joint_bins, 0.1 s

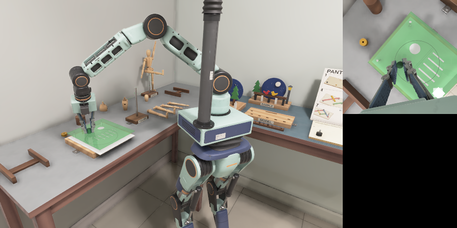R joints -72 46 9 81 -30 55 101, 238 563 961, 31 -3 -95, -8 -100 1, 19. Torso joints 410. Base. Camera -760 610 1438, 83 -40 -40, -43 -90 1

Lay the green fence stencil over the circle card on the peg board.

128 129 128 128 128 127 128 0 128 128 128 128
